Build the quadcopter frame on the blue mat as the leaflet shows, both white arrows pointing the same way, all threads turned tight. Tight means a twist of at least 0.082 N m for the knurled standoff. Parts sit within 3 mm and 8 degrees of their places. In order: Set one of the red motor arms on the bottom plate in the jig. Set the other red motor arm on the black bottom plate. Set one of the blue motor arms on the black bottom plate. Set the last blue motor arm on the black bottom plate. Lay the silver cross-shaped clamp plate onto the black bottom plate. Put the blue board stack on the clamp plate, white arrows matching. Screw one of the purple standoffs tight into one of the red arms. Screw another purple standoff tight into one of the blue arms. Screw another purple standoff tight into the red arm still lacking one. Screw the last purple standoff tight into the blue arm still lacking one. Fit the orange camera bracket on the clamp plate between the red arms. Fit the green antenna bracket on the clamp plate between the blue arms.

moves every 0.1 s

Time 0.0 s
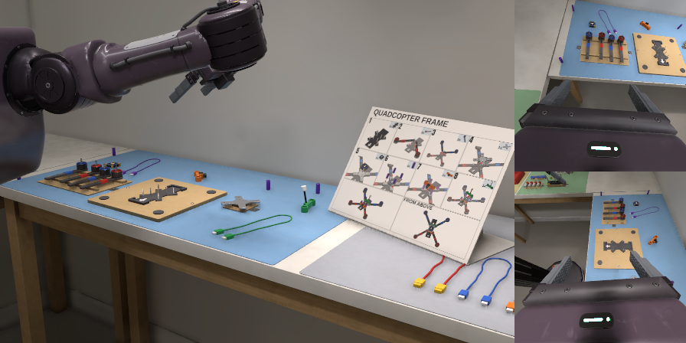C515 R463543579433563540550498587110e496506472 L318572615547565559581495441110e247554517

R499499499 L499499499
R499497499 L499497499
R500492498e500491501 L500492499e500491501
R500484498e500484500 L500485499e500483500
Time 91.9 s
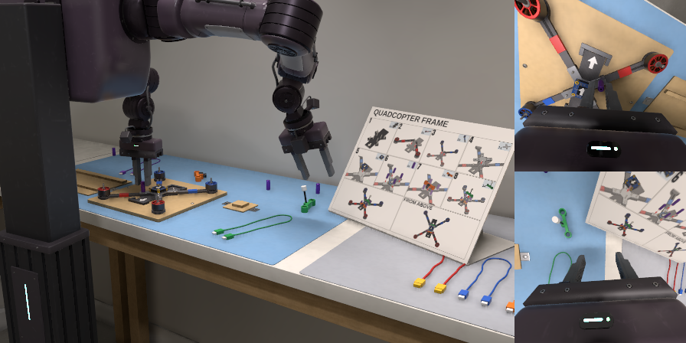C515 R541592578535592515585475454057e519501496 L423612623500600500402500520020e385491663

L498500500500442500500
L499500500500441500500
L499500500500441499500
L499500499500442499500
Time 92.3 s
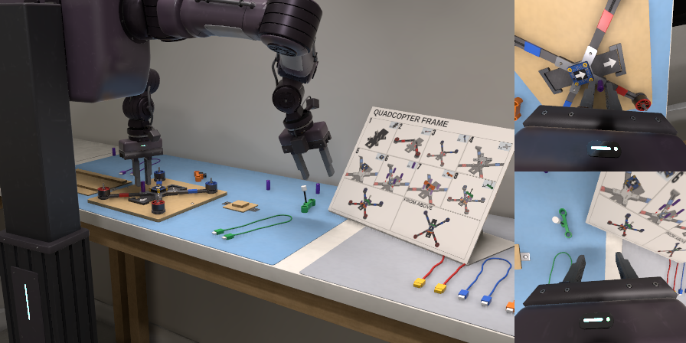C515 R541592578535592515585475454057e519501496 L423612624500600500416500446020e378499665

L499499499500442500500
L499499500500442500500
L499500500501442500500
L498500499501441500500
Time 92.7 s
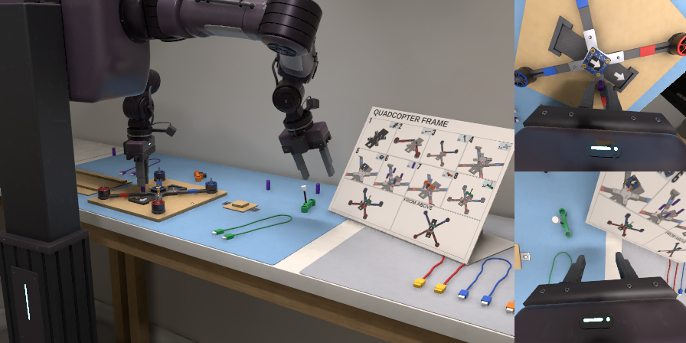C515 R541592578535592515585475454057e519501496 L423612624500600500499500400020e372507666

L498500500500441500500e492513499
L498500500500442499500
L499500500501442500500
L498500499500441500500
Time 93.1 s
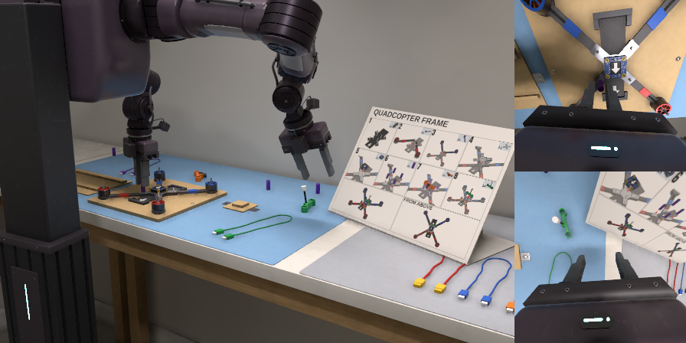C515 R541592578535592515585475454057e519501496 L422612624500600500578500437020e368513665

L499499499500441499500
L499499499501442500500e499503500
L498500499501442500500e503499500
L499500499500442500500e501499500
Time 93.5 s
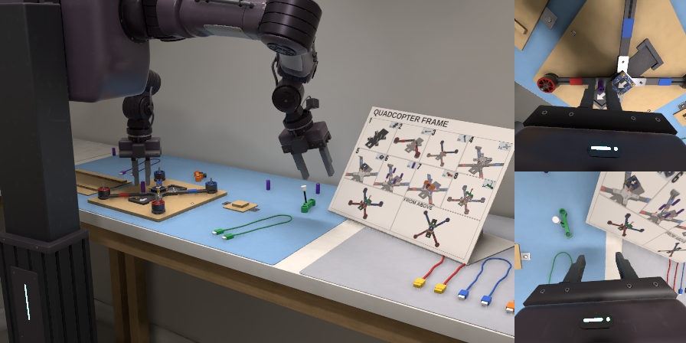C515 R541592578535592515585475454057e519501496 L422612624500600500598500521020e366516664

L499499499500442500500e501500500
L499499500500442500500e499502500
L498500499500442500500e501500500
L498500499501441500500e501500500
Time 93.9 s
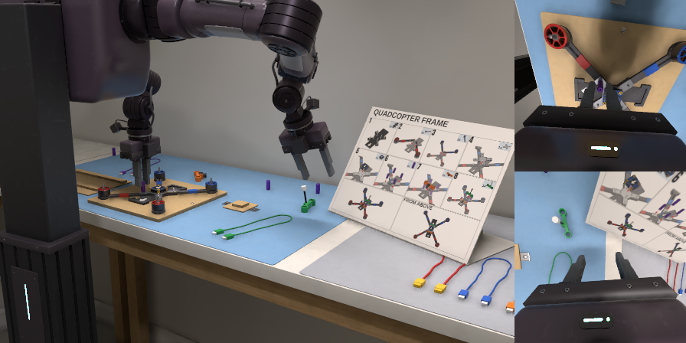C515 R541592578535592515585475454057e519502496 L422612624500600499546501589020e366516664

L499499499501442500500e503498500
L499500499500455500481
L499500500500478500500
hold
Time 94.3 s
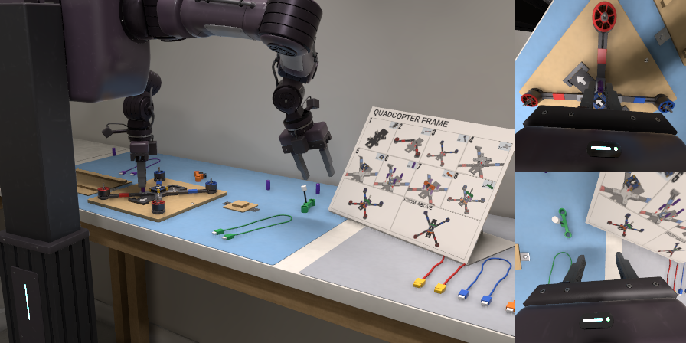C515 R541592578535592515585475454057e519501496 L422612624500600500484500599020e366517664

hold
hold
hold
L499499499500513499500e503494501
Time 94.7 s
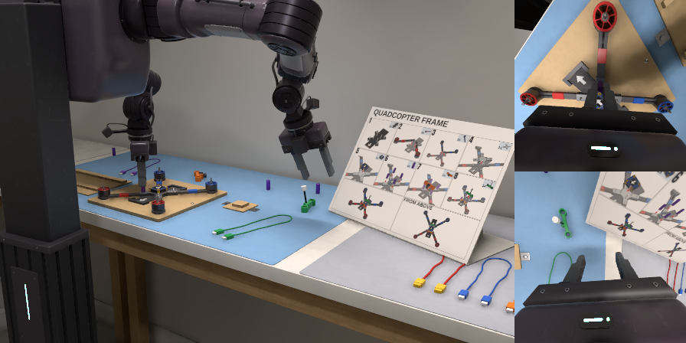C515 R541592578535592515585475454057e519501496 L422612624500600500487500599010e366517664

L499499499500537499500
L499499500500553500500
L499499500500557500500e510485502
L499499500500558500500
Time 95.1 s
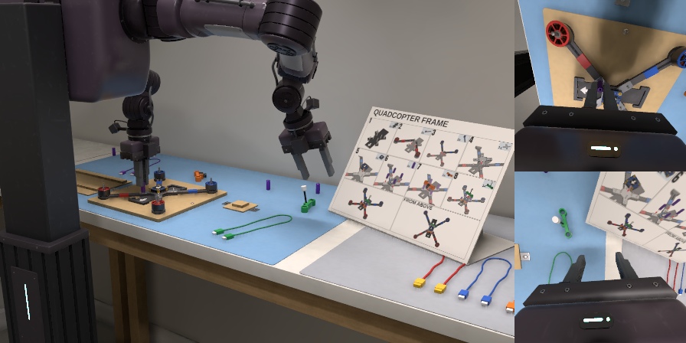C515 R541592578535592515585475454057e519501496 L422612624500600500551500586011e369512665

L499499499500559500500
L499499499500559500500e512482501
L499499500500558500500
L499499500500558500500
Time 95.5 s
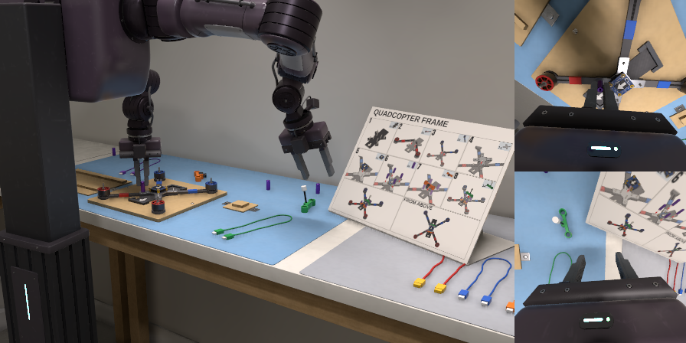C515 R541592578535592515585475454057e519501496 L422612624500600500600500503011e374504666

L499499500500558500500e512484498
L499499500500558500500
L499499499500559500500
L499499499500559500500
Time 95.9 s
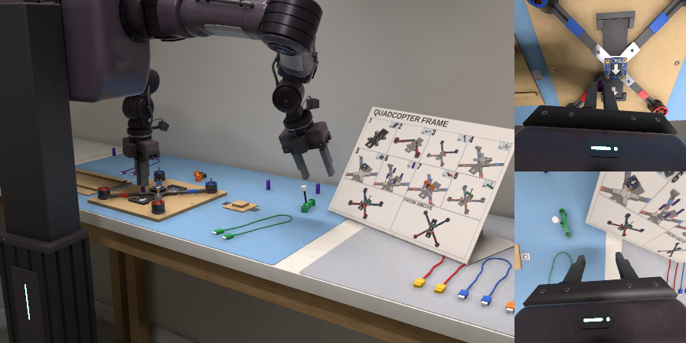C515 R541592578535592515585475454057e519501496 L422612624500600500565500424011e379498665

L499499500500559500500e508490498
Re501501501 L499499500500558500500e503497499
L499499499500558500500e503499500
L499499499500558500500e501500500
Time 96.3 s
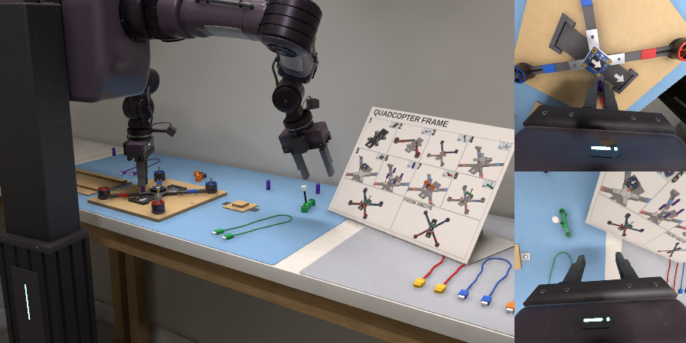C515 R541592578535592515585475454057e518502496 L423612624500600500483500401011e381495664

L499499500500559500500e502498500
L499499500500559500500e500499500
L499500500500558500500e501500500
L499500499500558500500e502500500
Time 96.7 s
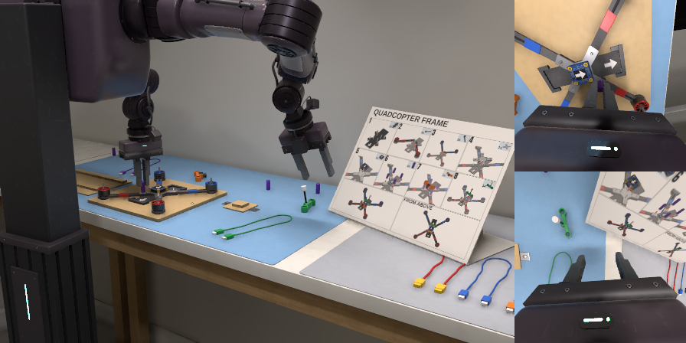C515 R541592578535592515585475454057e518502496 L422612624500600500419500442011e381495664

L499499499500558500500
L499499500500558500500
L499499500500559500500
L499499500500546500510
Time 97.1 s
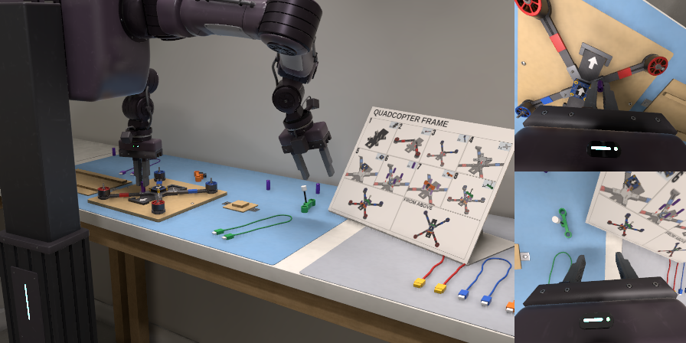C515 R541592578535592515585475454057e519501496 L422612623500600500406500535011e386489662

L499499500500521500509
L499499500500505500500
hold
hold
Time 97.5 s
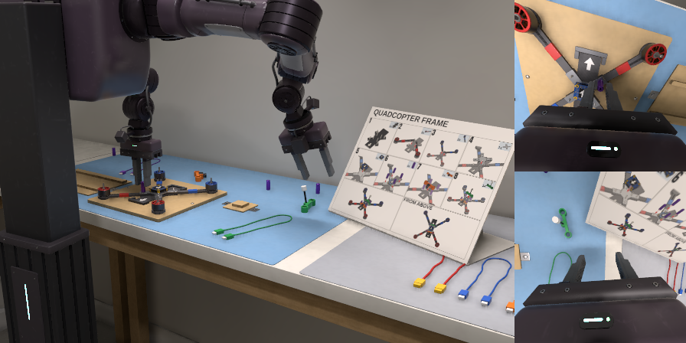C515 R541592578535592515585475454057e519501496 L422612624500600500410500545020e387488662

hold
L499500499500487500500
L499500499500463500500
L498500500500447500500
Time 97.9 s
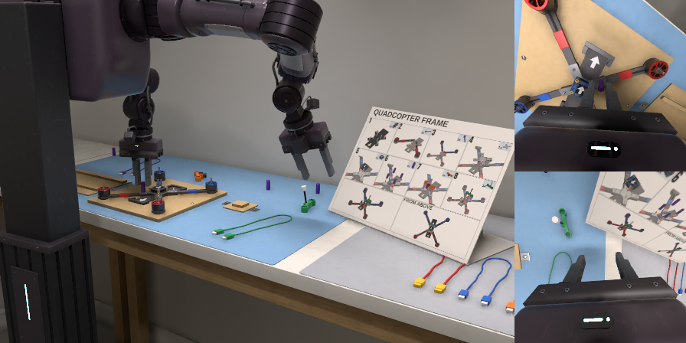C515 R541592578535592515585475454057e519501496 L423612623500600499402500520020e385490663

L498500500501442499500
L498500500501442500500
L499499500500442500500
L499499500500442499500
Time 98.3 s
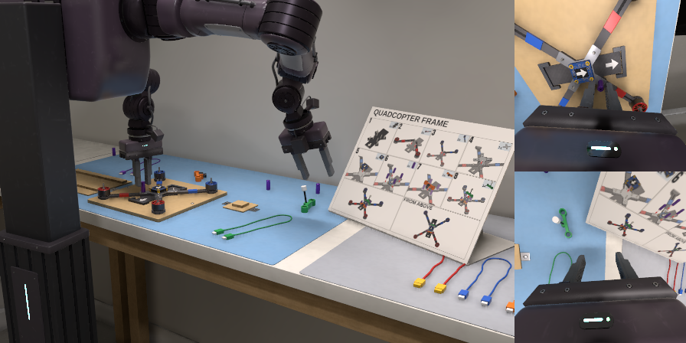C515 R541592578535592515585475454057e519501496 L423612624500600500422500437020e378498665

L498500499500442499500
L498500499500442500500
L498500500500441500500e493515499
L499500500501441500500
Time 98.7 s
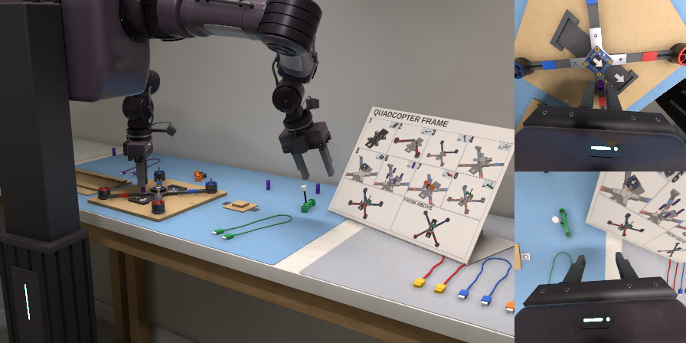C515 R541592578535592515585475454057e518501496 L422612624500600500511500401020e373506666

L499499500501442500500
L498500500500442500500
L498500500500441500500
L498500499500441500500
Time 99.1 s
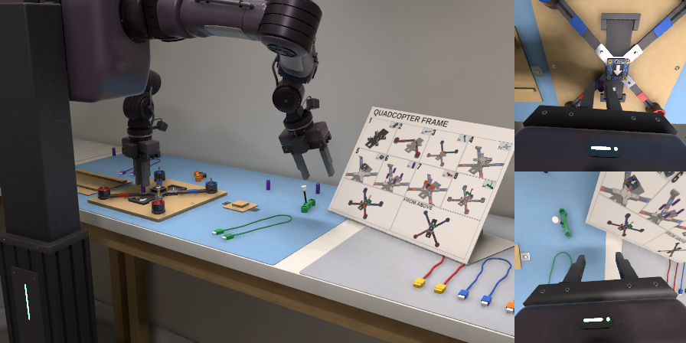C515 R541592578535592515585475454057e518502496 L422612624500600500578500437020e368513665

L499500499501442499500e494512498
L499500500501442500500e496508499
L499499499500442500500e500501500
L499499499500442500500
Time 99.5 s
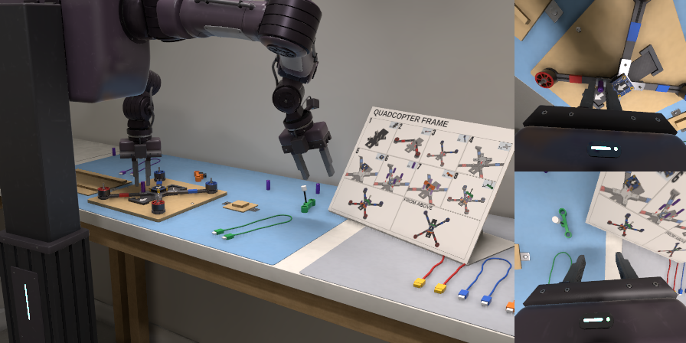C515 R541592578535592515585475454057e518502496 L422612624500600500598500520020e366516664

L498499499500442500500e501498500
L498500499501441500500
L499500499501441500500e502500500
L498500499500455500481e503496501
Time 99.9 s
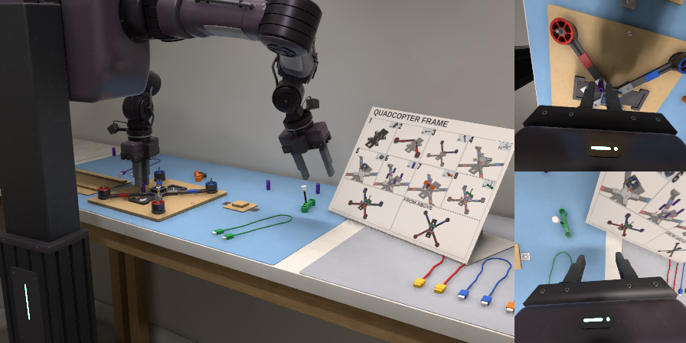C515 R541592578535592515585475454057e518502496 L422612624500600500538500593020e366517664

L499499500500479499500
hold
hold
L499499500500500500500
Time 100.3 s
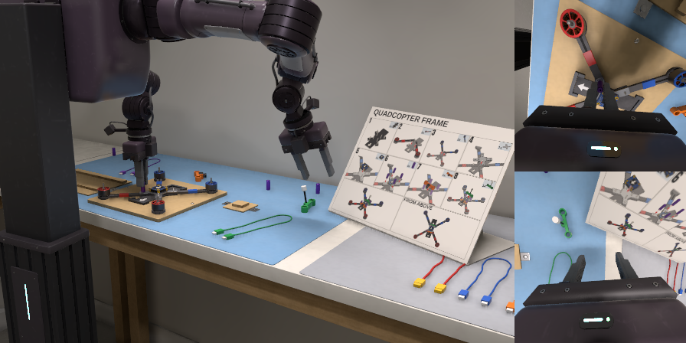C515 R541592578535592515585475454057e518502496 L422612624500600500528500596011e366516665

hold
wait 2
L499499499500525500500
L499499500500549500500e509487502
L499499500500557500500
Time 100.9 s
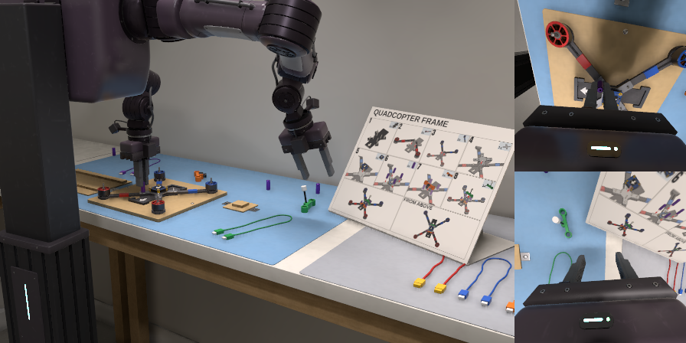C515 R541592578535592515585475454057e518502496 L422612624500600500561500580011e368514665

L499499500500558500500
L499499499500558500500e512485500
L499499499500559500500
L499499499500559500500e513484499
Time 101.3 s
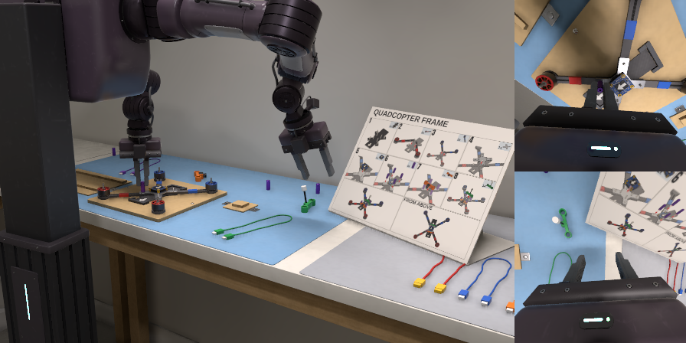C515 R541592578535592515585475454057e518502496 L422612624500600500600500503011e372507666

L499499500500558500500
L499499500500558500500e514481498
L499499499500558500500
L499499499500559500500
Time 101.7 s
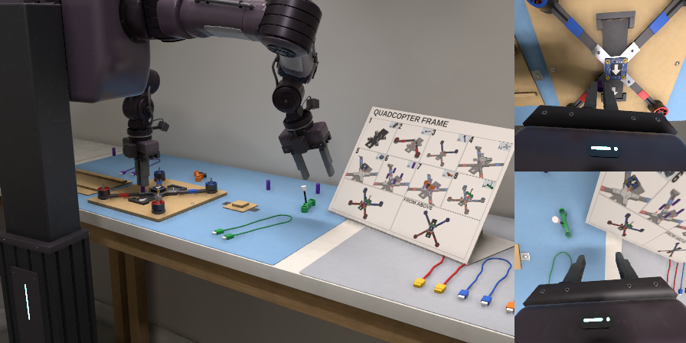C515 R541592578535592515585475454057e518502496 L423612624500600500566500425011e378499665

L499499500500559500500
Re501500502 L499499500500558500500e507492498
L499499500500558500500e505496499
Re503496504 L498499499500559500500e502498500
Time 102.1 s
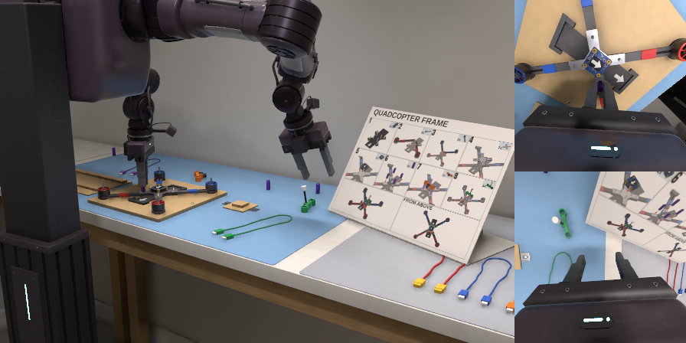C515 R541592578535592515585475454057e518503496 L423612624500600500483500401011e381495664

Re504493503 L498499499500559500500e500501500
L499499500500558500500e502499500
L499500500500558500500e501500500
L499499500500558500500e503496499
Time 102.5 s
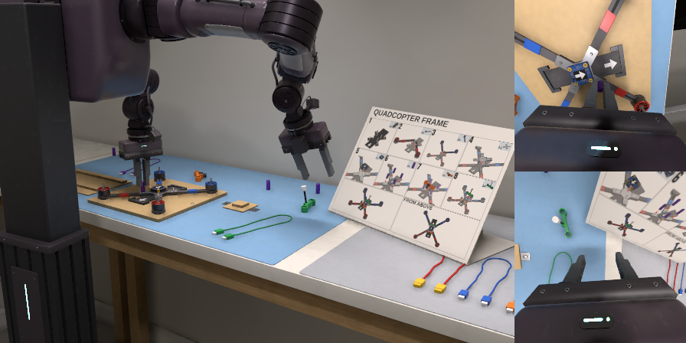C515 R541592578535592515585475454057e519501496 L422612624500600500413500452011e381495664

L499499500500558500500
L500499500500559500500
L500499500500554500510
L500499500501534500509
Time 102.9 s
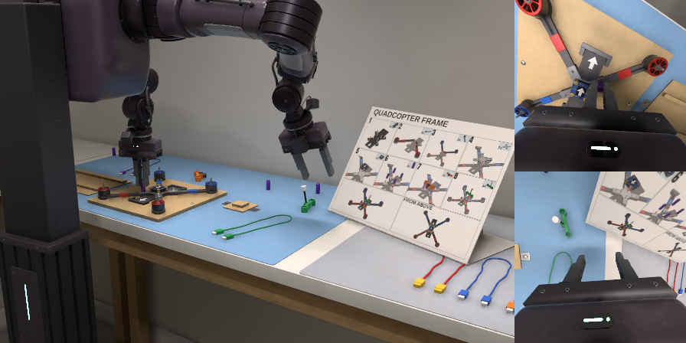C515 R541592578535592515585475454057e519501497 L422612623500600499406500535011e386489662

hold
L500499500500502499500
hold
L498500500
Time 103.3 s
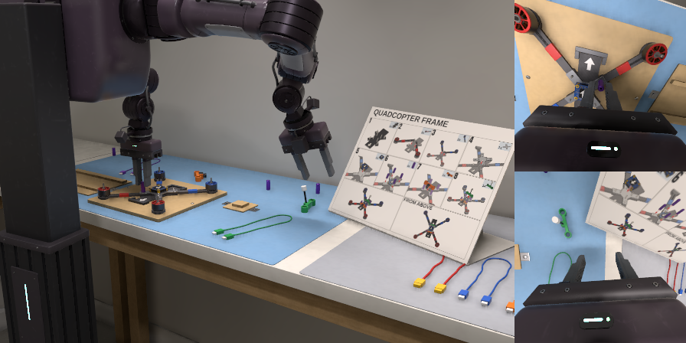C515 R541592578535592515585475454057e519501497 L423612624500600500411500545020e387488662

L498500500500495500500
L498500499500475500500
L499499499500453500500
L499500500500443500500
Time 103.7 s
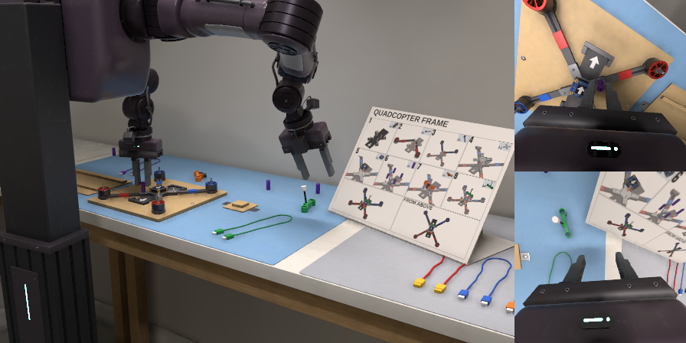C515 R541592578535592515585475454057e519501496 L422612623500600500402500520020e384491663

L499500500500442500500
L499500500501442499500
L499500500501442499500
L498499499500442500500
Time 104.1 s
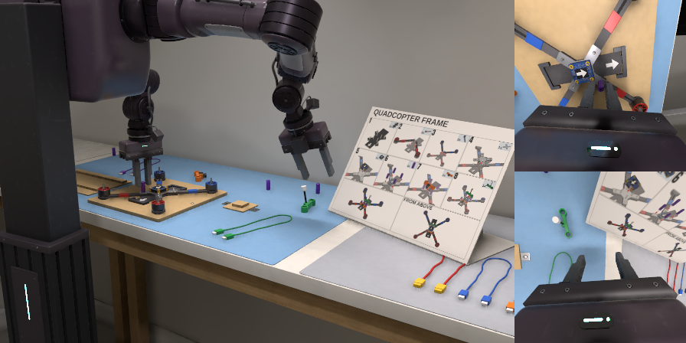C515 R541592578535592515585475454057e519501496 L423612624500600500430501429020e377500665

L498499499500442500500
L499500500500441500500e490515501
L499500500500441499500
L498500500501442500500
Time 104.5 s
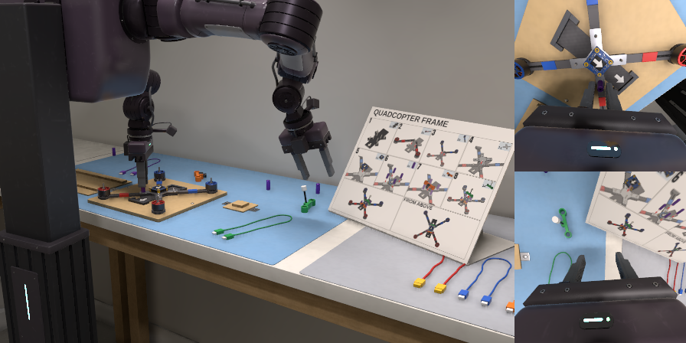C515 R541592578535592515585475454057e519501496 L423612624500600500511500401020e372507666

L498500500501442500500
L499500499500442500500
L499500499500441499500e493512498
L498499500501442500500
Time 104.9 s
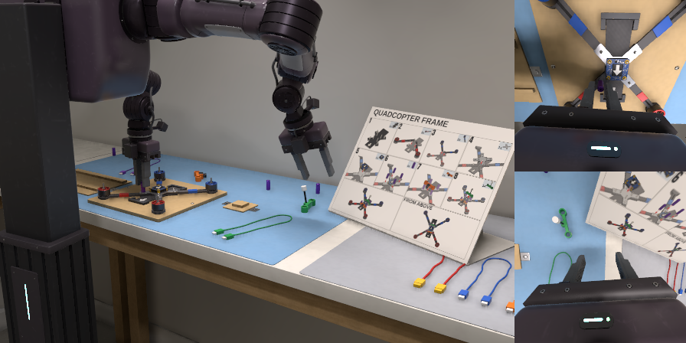C515 R541592578535592515585475454057e519501496 L423612624500600500584500446020e368513665

L498499500501442500500
L498500499500442500500e497506499
L498500499500442500500e500501500
L499499499501442499500e503497500
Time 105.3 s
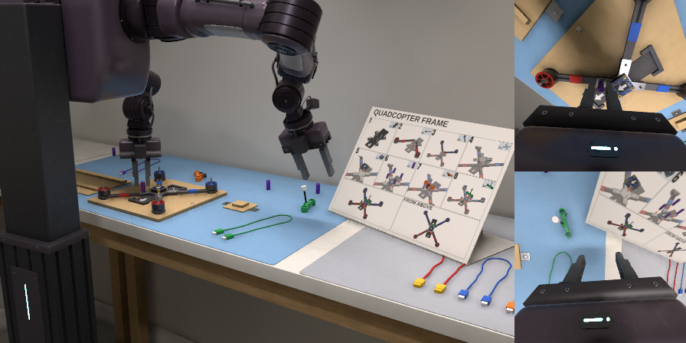C515 R541592578535592515585475454057e519501496 L422612624500600500595500531020e366517664

L499499499501442499500e500499500
L499500499500441500500e500501500
L498500500500441500500e500501500
L499499500500442500500e499503499
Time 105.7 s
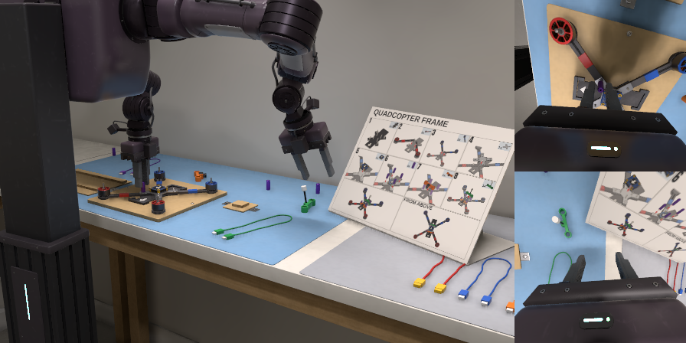C515 R541592578535592515585475454057e519501496 L422612624500600500536500593020e366516664

L499499499500445500481e502499500
L499500499500466500500
L499500499500488499500
hold
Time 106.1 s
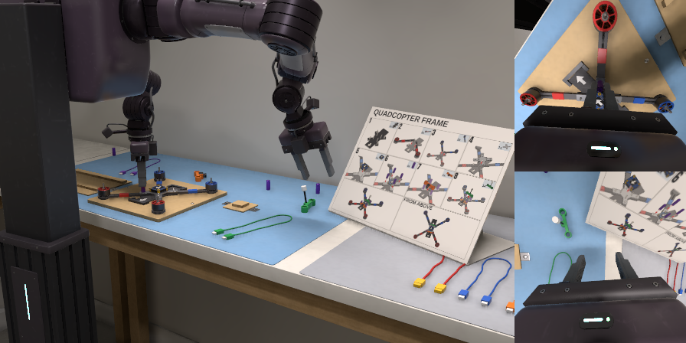C515 R541592578535592515585475454057e519501496 L422612624500600500484500599011e366517664

hold
hold
L498500499500505500500
L499500500500524500500e507491501
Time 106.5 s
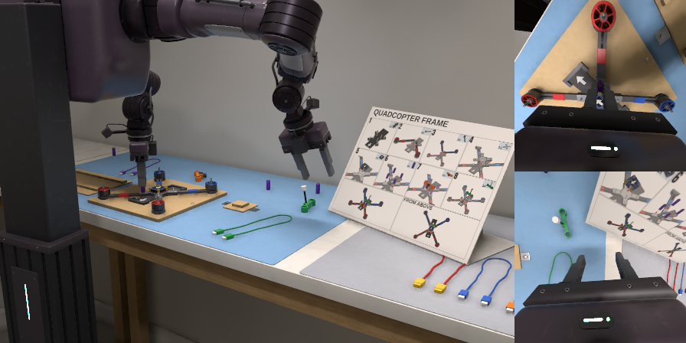C515 R541592578535592515585475454057e519501496 L422612624500600500491500600011e366516664

L499500500500545500500
L499500500500555500500
L499500500500556500500e510485502
L499500500500556500500
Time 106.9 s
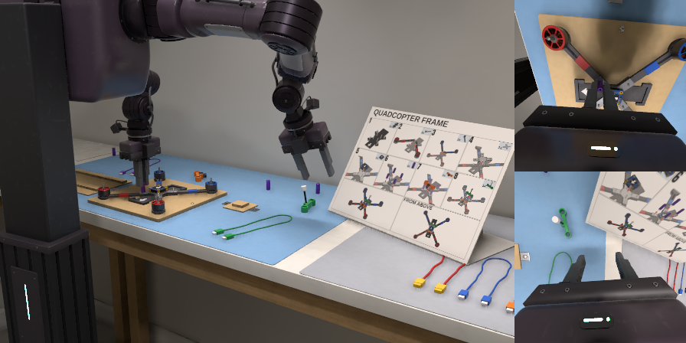C515 R541592578535592515585475454057e519501496 L422612624500600500567500575011e370510665

L499500500500557500500
L499500500500557500500
L499499500500556500500e513483499
L499499500500556500500
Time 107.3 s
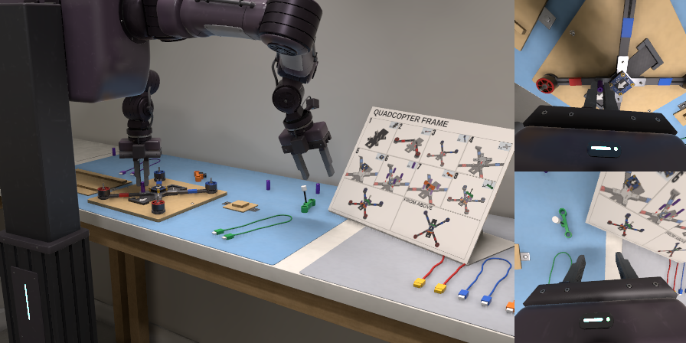C515 R541592578535592515585475454057e519501496 L422612624500600500600500498011e374504666

L499500499500557500500
L499499499500556500500e515482496
L499499499500556500500
Re501500502 L499499500500557500500e509491497
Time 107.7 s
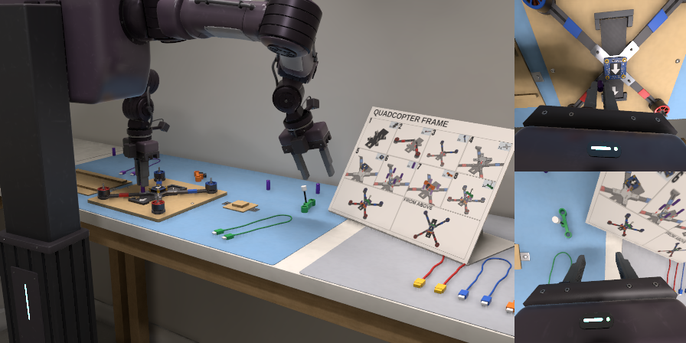C515 R541592578535592515585475454057e519502496 L422612624500600500564500423011e380496665

L499499500500557500500e505495499
L499500500500556500500e501500500
L499500500500556500500e502500500
L499499499500557500500e501500500
